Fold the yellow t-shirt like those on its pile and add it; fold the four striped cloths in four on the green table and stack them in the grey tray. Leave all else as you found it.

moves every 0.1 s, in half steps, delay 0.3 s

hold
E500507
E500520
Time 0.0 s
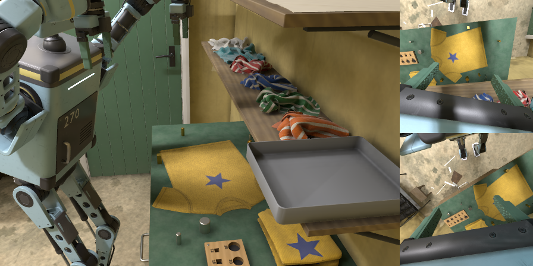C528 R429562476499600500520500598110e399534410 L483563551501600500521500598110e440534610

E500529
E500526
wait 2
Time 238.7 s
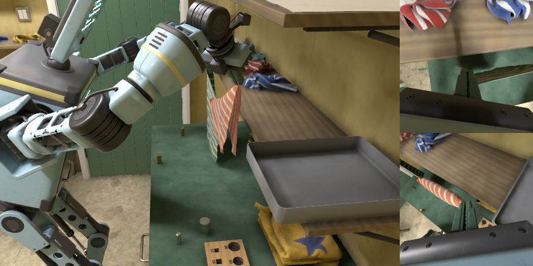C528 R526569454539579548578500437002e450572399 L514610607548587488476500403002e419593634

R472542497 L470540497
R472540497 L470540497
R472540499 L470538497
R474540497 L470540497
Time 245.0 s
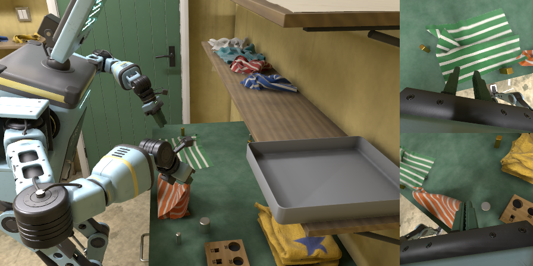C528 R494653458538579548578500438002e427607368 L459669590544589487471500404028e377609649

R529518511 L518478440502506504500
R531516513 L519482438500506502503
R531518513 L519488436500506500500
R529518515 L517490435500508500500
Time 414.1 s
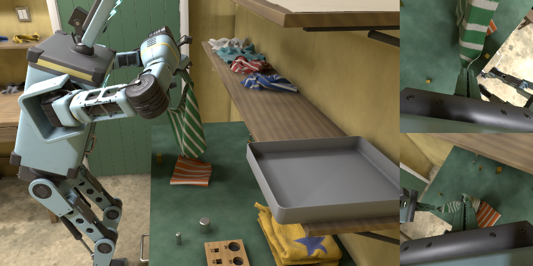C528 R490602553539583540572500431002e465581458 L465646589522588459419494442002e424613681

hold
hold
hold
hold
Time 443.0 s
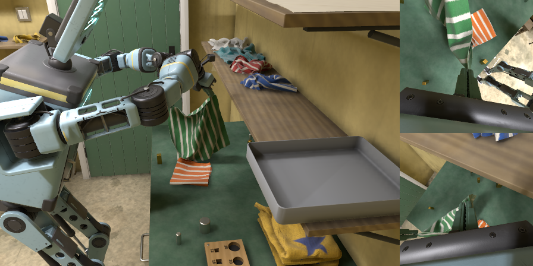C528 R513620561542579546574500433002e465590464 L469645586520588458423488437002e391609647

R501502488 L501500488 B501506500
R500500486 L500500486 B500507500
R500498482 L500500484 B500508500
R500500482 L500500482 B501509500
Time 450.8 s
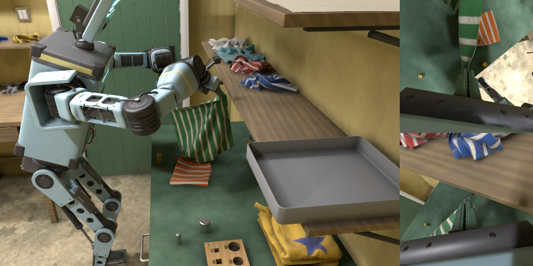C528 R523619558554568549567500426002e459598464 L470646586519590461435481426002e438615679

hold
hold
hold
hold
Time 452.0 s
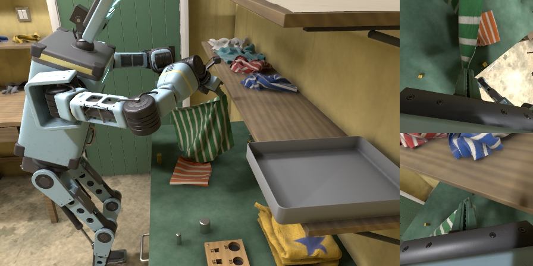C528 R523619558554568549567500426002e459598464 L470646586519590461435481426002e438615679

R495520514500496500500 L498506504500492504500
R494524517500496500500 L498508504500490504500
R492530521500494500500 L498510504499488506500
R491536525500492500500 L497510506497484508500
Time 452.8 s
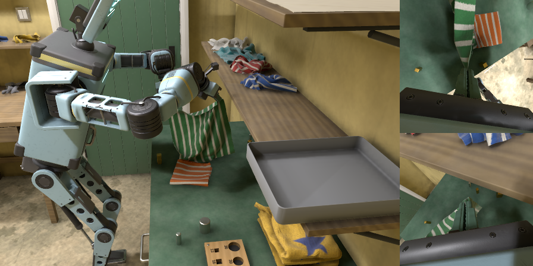C528 R521627564551568552571500430002e460602466 L469648587519591462446477419002e437617680

R495534534500494500500 L495514506499484508500
R495534534500492500500 L497512506499486508500
R494532536500492500500 L497514506497486506500
R496532536500494500500 L496514504497486506500
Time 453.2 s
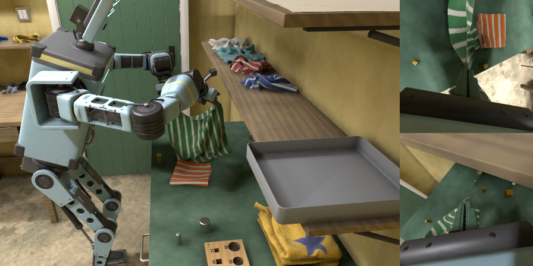C528 R519635571549568554574500433002e462605470 L468651588518591464457474413002e436619680

R496530538500494500500 L496514504499486506500
R494530536500494500500 L496514504499488506500
R494530536500494498500 L496514504499488508500
R496528538500492498500 L497514506499486508500
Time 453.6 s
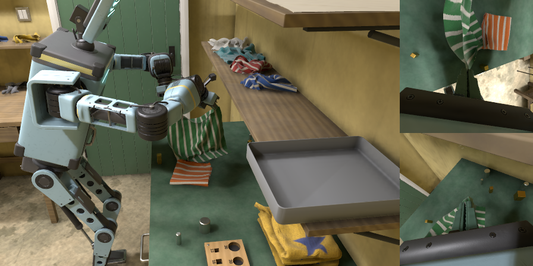C528 R518643579546568557578500437002e464609476 L468654590518592464468471410002e435620681

R496530538500492500500 L497514506499486506500
R496530536500494500500 L495514506497486506500
R494532536500494500500 L495516506497486506500
R497532534500494502500e505508533 L495514506499486506500
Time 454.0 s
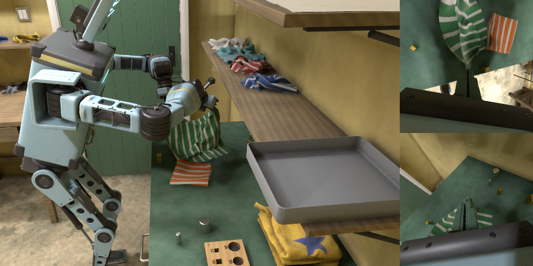C528 R518649587543568559581500442002e466613482 L467657591516592465479469407002e435622681

R499532534498494502500 L495514506499486506500
R500532534498494500500 L495514506499486506500
R502536534498494500500 L495516506499486508500
R507532533498494502500 L497514506499486508500
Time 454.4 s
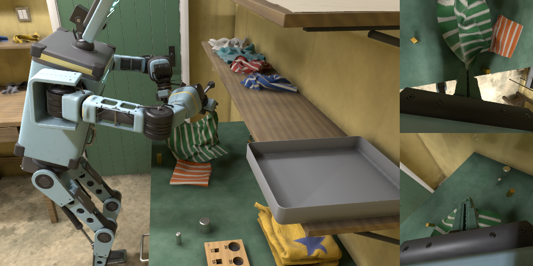C528 R517656595540569561584500445002e467616489 L466660592516593466490467406002e433624682

R507532533498496502500 L497516508499486506500
R507532533498496500500 L495516508499484506500e493502505
R506530535498494500500 L493516507499484506500e493500505
R508528537498494502500 L495516510499486506500
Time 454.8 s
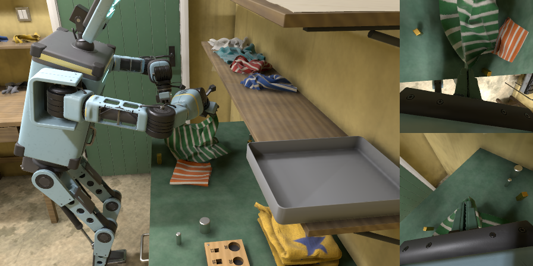C528 R518664603536570561586500449002e467619497 L465664593514593467502466406002e432626683

R510528537496494502500 L493520511499486508500
R510524539496494502500 L493522513499484508500
R510522541496494502500 L492522515497482506500
R512520539496494502500 L492522517497484506500
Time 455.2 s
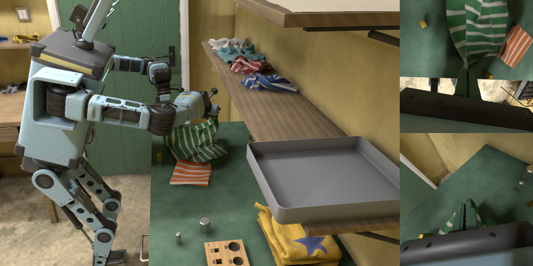C528 R519670611533572561588500453002e467622507 L464668595513594468514466407002e430627684

R510516535496494502500 L492522517497486506500
R509512529496496500500 L492518515498488504500
R508508521498496500500 L493514513500492502500
R507504515 L495510508500494502500
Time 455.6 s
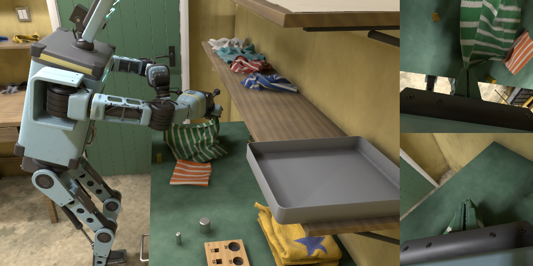C528 R522675619529574561590500457002e464624520 L462673598513594468527466410002e427629687

L498506504500496502500
R502500502498500500500
R500500500 L500500500
hold
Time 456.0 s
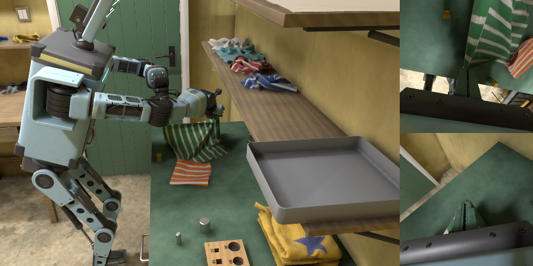C528 R523677624527575560591500459002e462624529 L461675601513594468533465412002e423630689

hold
hold
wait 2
R496500502500498500500 L498500498500498500500
R492500503 L494500497500496500500
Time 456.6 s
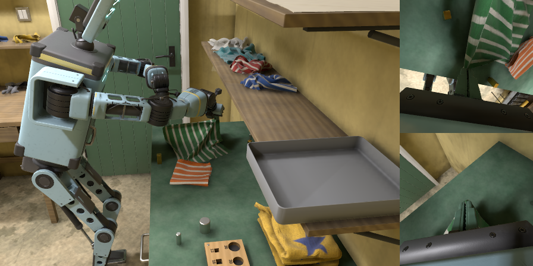C528 R523677624527576560591500459002e462624530 L461676601513594468533466412002e423630689

R487502505500496500500 L490500495500496500500
R481502506498494502500 L488502495500494500500
R475502507498494502500 L485502492500492502500
R473500509498494502500 L481502490500490502500
R473502507498492502500 L481502490500490500500
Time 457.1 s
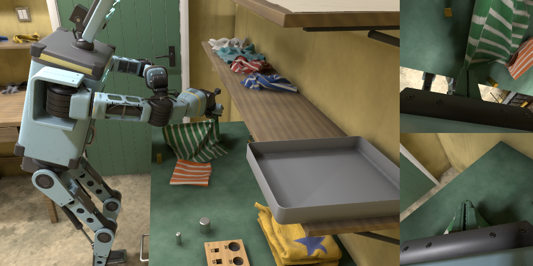C528 R521677624526576560592500461002e462624530 L460675600514594468535465413002e423631689

R471502509498492502500 L481500490500490500500
R471502509498492500500 L481500490500490500500
R473500509498492500500 L481502490500490500500
R475500507498494502500 L485502492500490500500
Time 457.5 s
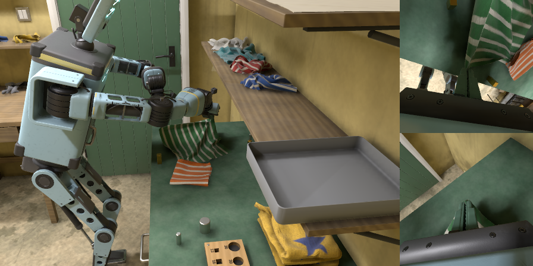C528 R516677626522577560594500465002e462624529 L456676598515594469541466416002e423632688

R479500506498494502500 L487502493500492500500
R485502505 L490502495500494500500
R490502503 L494500495
R494500501500498500500 L496500498
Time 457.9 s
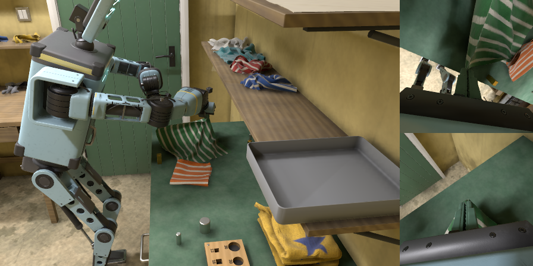C528 R510677628518578560596500470002e462624528 L452676596518594470547466419002e423634687

hold
hold
hold
hold
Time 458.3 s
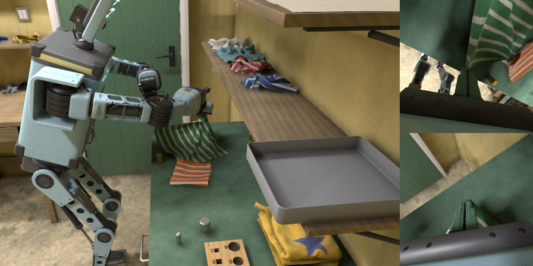C528 R507678629517579560596500472002e462624528 L451676595518594471549466420002e424635686

R502498496 L503498494
R505496490500502500500 L505496488500500502500e515494491
R508494481 L508494483
R509492475 L508492477500502502500
R513490471498502500500 L511492469498502502500
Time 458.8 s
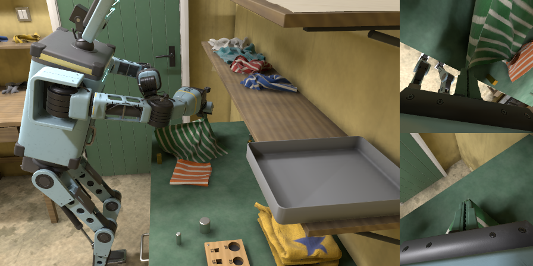C528 R508677628517579560596500472002e462624528 L451676595518594471549466420002e424635686

R516490465498504500500 L516492465498502502500
R518494464 L518494464500502502500
R518498462500502500500 L518498464500502502500
R518500462 L516500465498502502500
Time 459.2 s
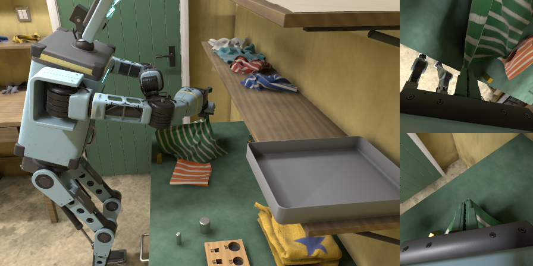C528 R510675622518579559596500470002e464623523 L453675589516594470549466420002e429635681

R520502464 L518502466498502502500
R520506466 L518504466498500502500
R520508464 L517506468500500504500
R520508464 L517506468
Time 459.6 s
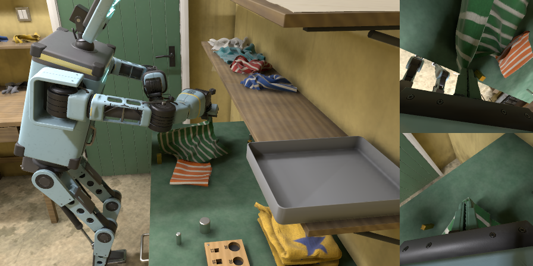C528 R514675614519579558595499469002e466623516 L457674581514594469548466419002e434636674

R520508464 L517506468498500502500
R520510466 L517508468498500502500e517500472
R520510466 L517510468e517498470
R518514466 L517512468500500502500
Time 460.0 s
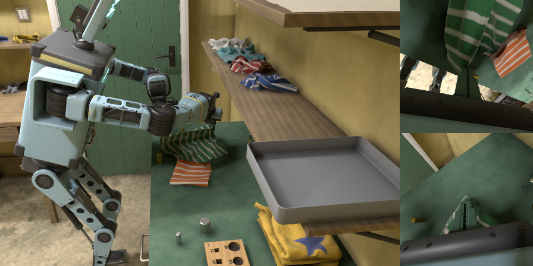C528 R518676606519579558595500469002e466624510 L461675574512594468548467419002e439637666

R520514466 L517512470498500504500
R517520468 L515516471
R517520468 L515516471500500502500
R517522468 L513516471500500502500
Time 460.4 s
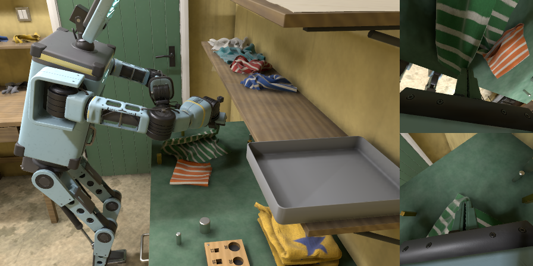C528 R523679598519579558595500469002e466625506 L465678567510594468548467419002e442638660

R517522468 L513514473498500502500
R515524469 L513514475498500502500
R515522471 L510512477500500502500
R513522475 L508510481
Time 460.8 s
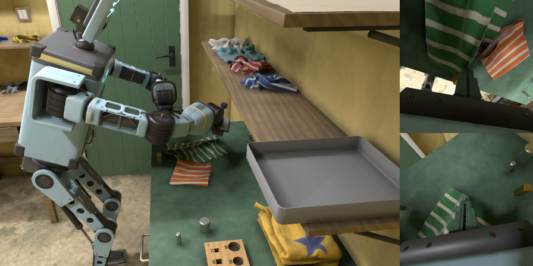C528 R526684591519579558595500469002e465628503 L468681560508594467549467419002e444639653

R510520479 L506508483500500502500
R508514485 L505506488
R505508490 L503504492
R502506496
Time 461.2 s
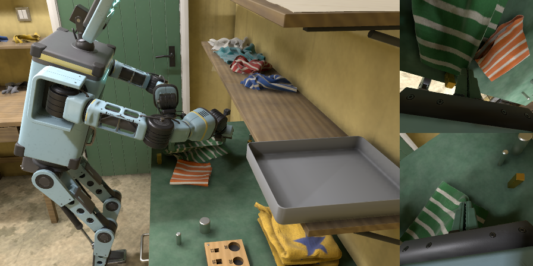C528 R529689585519579559595500469002e464631501 L470684556507594467549468419002e445641648

hold
L500500500
hold
hold
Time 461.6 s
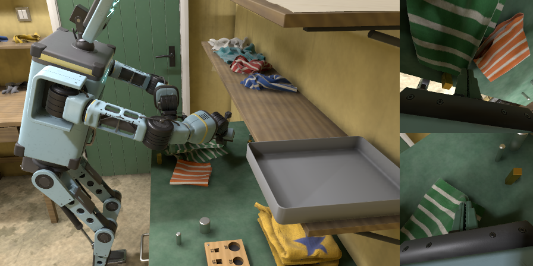C528 R530690583519579559595500469002e464632500 L471684554506594466549468419002e445641646

R500500498 L500504498
R502504496 L502506496
R502506496 L502508496
R502508496 L503510494502500500500
R503510492 L503514492
R503512490 L503518490502500500500
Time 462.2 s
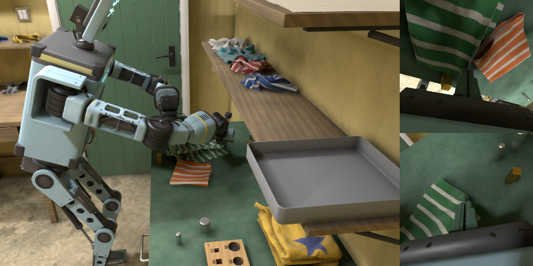C528 R530691583519579558595500469002e464632500 L471685554506594466549468419002e445641646

R503514490 L505520490
R503514490 L505518492502500500500
R503512492500502500500 L505514494
R503508494 L503512494502500500500
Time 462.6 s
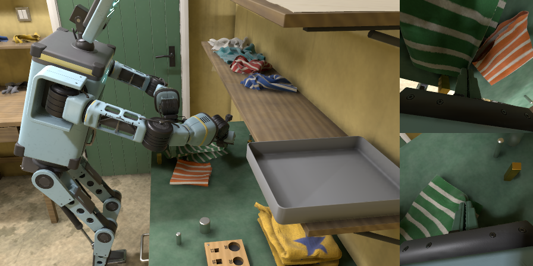C528 R531693581519579559595500469002e463633500 L472689552506594468549469419002e445642643

R503506494498500500500 L503510494
R500506496 L502506496
hold
R500502500
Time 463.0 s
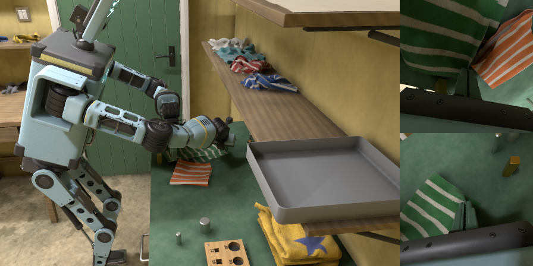C528 R532696580519579558595500468002e463634500 L473692551506595469549470418002e445643641

L500500500
hold
R500500500500500500510 L500500500502500500510
R500500500500500500504 L500500498504500500505
R500500500500500500503 L502500496504500502510
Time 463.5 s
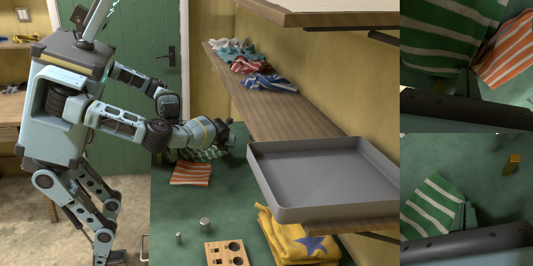C528 R532696579519579558595500469002e463635500 L473693550506595469549470418002e445643640

L503498494506500503500
R500500500502500500507 L505498494510500501515
R500498498 L505498492514500501500
R500500498500500500506 L505498490514500503508
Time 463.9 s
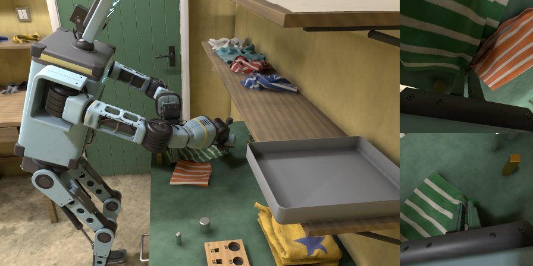C528 R532696579519579558595500469009e463635500 L473693550505596471549473417012e445643639

L505496490514500503500
R502500500 L505496492512500501504
L503498494508500501500
L502500496506500501500
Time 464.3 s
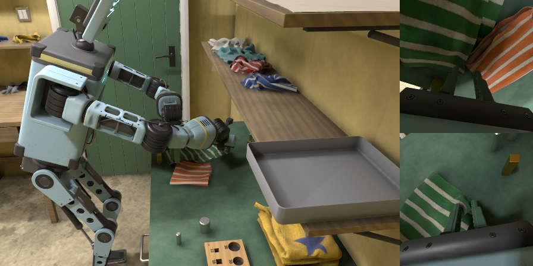C528 R532696579519579558595500469022e463635500 L474692548503598481550482415032e447640632

hold
R500500500502498500503
hold
R498500500500500500500
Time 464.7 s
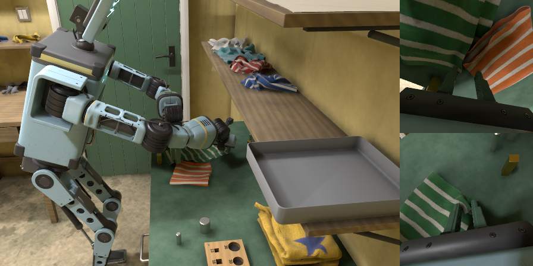C528 R532696579519579558595500469022e463635500 L475692547502599487550487414036e448638627

hold
hold
hold
hold
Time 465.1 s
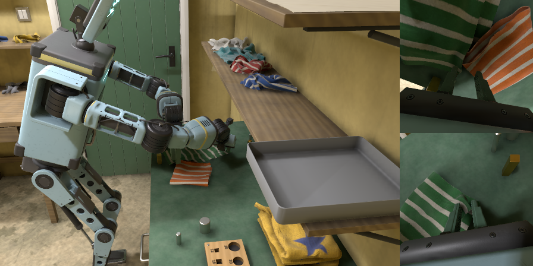C528 R532696579519579559595500469022e463635500 L475692547502599487550487414036e448638627

R502492498 L505492494
R500484496 L507484491
R501476494 L509474489
R501472490498500500504 L511464491498502498500
R501468486498502500500 L514452501497508490500
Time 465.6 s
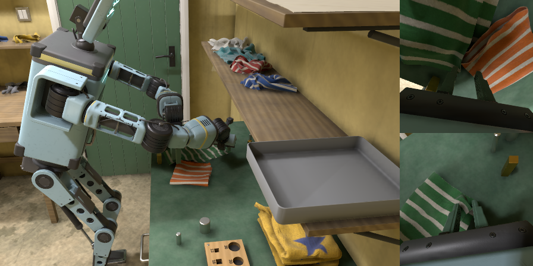C528 R532695579519579559595500469025e463635500 L476690546503599487550487414036e449638627

R500470482 L514444516497512486500
R498476480500502500500 L513444528498512484500
R498476480502504500504 L509448533498512484500
R498480484 L506462541500514482500
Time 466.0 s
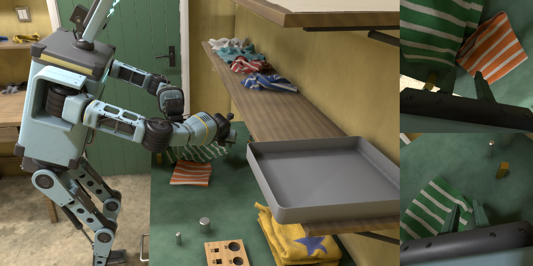C528 R532688576520579558595500468029e464631496 L478682546507599485546484413036e450634626

R497484488500504500500 L503476547504518480500
R497488494 L503490553510520481500
R496488496500504500500 L500498554514520481500
R496490498500504500500 L500500558516520482500
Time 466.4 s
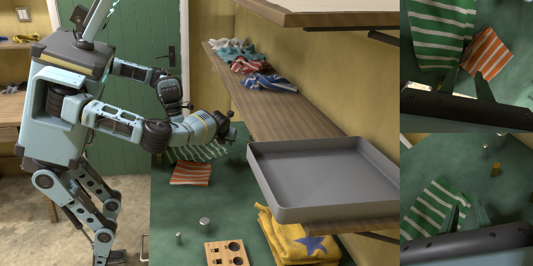C528 R532684572521579558594500466033e464629489 L480672553519597483534478408036e452628636

R496490498500504500503 L500500562516518480500e493478552
R496492498 L497500566514518481500e490478555
R496494498500504500500 L497500566514518483500
R496498498 L497502566514516483500
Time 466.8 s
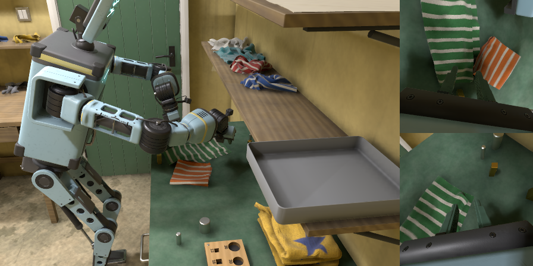C528 R531681571523579557593500463033e464627487 L480671566531595490516484403036e451625646

R496494500500502500500 L498500562514516483500
R496498500500502500500 L498500554511514487500
R498500500 L497500544509510491500
R498500500500502502500 L499500534505508492500
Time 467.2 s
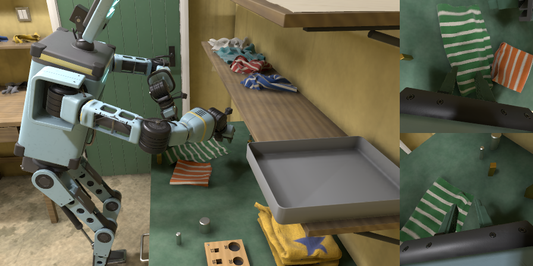C528 R530680571524579556592500461036e463626485 L479671580543590494502493400036e448622659

L500502524505506494500
L499500512
L500500504
L500500500
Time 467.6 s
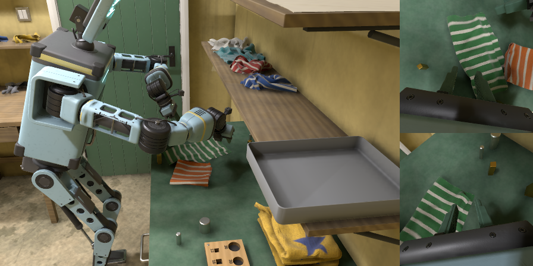C528 R530680571525579556591500459036e463626484 L479671590549587496494499400036e444620668

hold
R498500500
R494500499 B502500500
R488500499 B505500500
R484502498 B509500500
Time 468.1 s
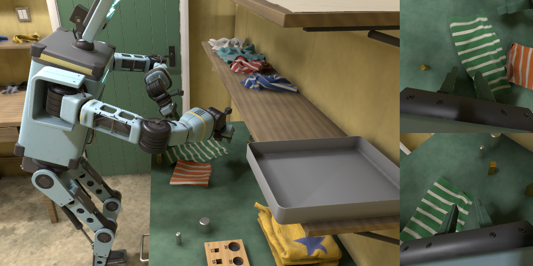C528 R530680571525579556591500459036e463626484 L479671591549587497493500400036e444620669

R480502498e496494481 B511500500
R478502498e496492479 B512500500
R476500498 B512500500
R478500498 B511500500
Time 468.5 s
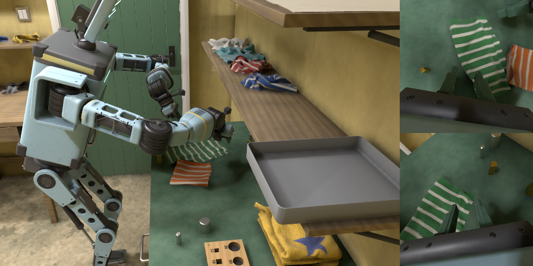C528 R529680571525579556591500459036e465626483 L481671591550587497493500400036e446620669

R484498498 B509500500
R490500499 B505500500
R494500499
hold
